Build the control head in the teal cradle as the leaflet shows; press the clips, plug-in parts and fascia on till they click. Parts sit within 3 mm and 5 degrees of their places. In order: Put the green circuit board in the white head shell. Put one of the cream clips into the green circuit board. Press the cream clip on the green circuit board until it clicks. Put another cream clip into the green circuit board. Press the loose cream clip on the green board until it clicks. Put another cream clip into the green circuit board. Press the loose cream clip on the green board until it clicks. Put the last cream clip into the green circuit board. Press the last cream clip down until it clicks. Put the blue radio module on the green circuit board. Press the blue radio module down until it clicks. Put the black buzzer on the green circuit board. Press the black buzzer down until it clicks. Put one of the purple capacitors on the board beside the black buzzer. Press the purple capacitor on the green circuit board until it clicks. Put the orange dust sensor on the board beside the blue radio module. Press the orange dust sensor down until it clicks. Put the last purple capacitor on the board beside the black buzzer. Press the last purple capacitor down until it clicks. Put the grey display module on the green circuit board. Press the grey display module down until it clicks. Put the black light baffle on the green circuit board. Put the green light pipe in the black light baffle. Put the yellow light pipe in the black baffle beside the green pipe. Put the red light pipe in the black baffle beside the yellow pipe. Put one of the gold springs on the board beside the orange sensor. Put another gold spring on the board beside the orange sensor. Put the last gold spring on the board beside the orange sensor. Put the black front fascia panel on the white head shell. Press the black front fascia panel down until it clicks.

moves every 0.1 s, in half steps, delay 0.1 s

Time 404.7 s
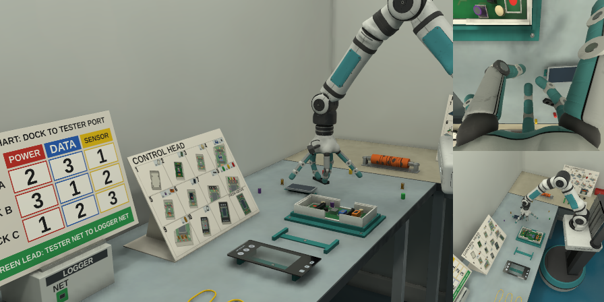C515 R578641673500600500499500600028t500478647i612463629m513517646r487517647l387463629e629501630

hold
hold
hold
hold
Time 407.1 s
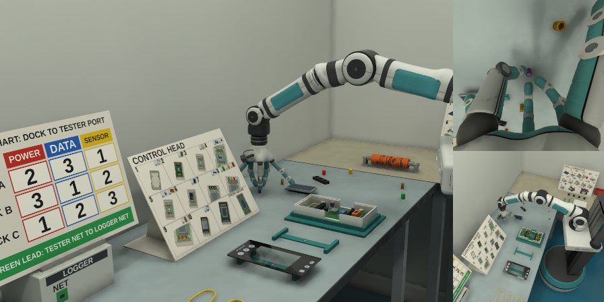C515 R525655696500600500499500600019t500483647i612463629m511515647r489515647l387463629e601548643

R501506498t500506500m497496500r503496500
Rt500506500m497496500r503496500
Rt500506500m497495500r503495500
Rt500503498m499498499r501498499
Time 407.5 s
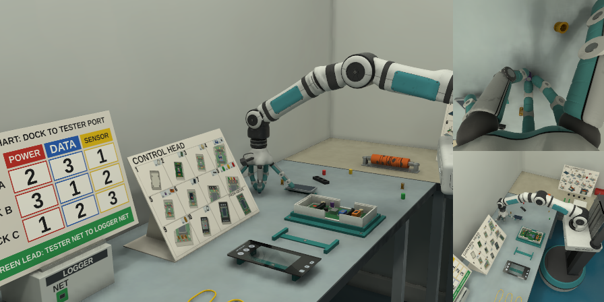C515 R525656696500600500499500600010t500489648i612463629m508511647r492512648l387463629e601549643

Rt500504497i498501502m499498498r502497498l503501502
Ri496501504l504501504
Ri495502504l505501504
Rt500503498i496501504l504501503
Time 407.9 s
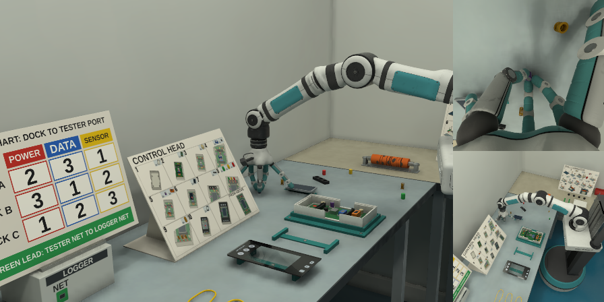C515 R525656696500600500499500600009t500489647i610464631m508511647r492511647l390464632e601549643

R503490500
R505478496i498501501m498498499l501501501
R522458486499494502500i499500500
R540444474499488502500
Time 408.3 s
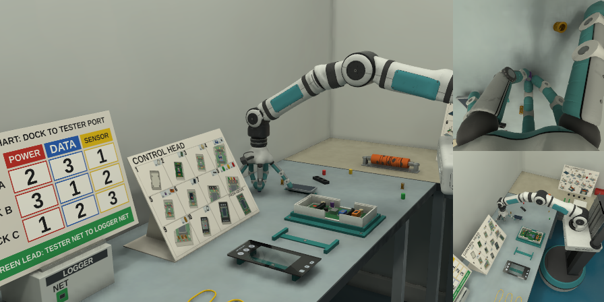C515 R526653695500600500498500600010t500489647i606466635m508511647r492511647l394465634e602543643

R560442459499482502500i500500501l501500501
R572452445496476502500
R581466432495474504500
R588480415495470504500i499500500
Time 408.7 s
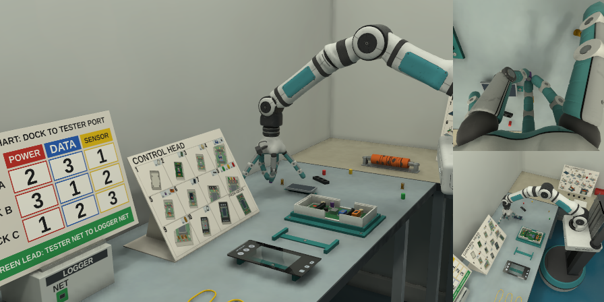C515 R539642685498600498483502599010t500489647i606465635m508511647r492511647l394466635e612520636

R590490402496468502500i502499498r502497498
R584496390495466504500i501500499
R574498383495464504500
R564500376495466504500
